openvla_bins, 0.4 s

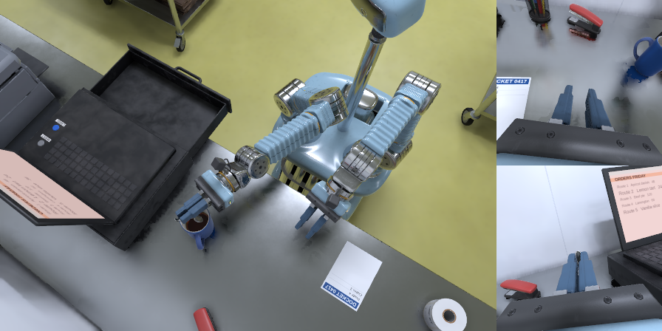R -158 121 909, -75 59 -30, -66 -68 33, 8. L 146 162 956, -53 77 36, -71 -63 31, 25. Camera 1037, -4 -40 -92

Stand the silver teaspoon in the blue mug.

129 137 150 131 131 126 0 128 128 128 128 128 128 67
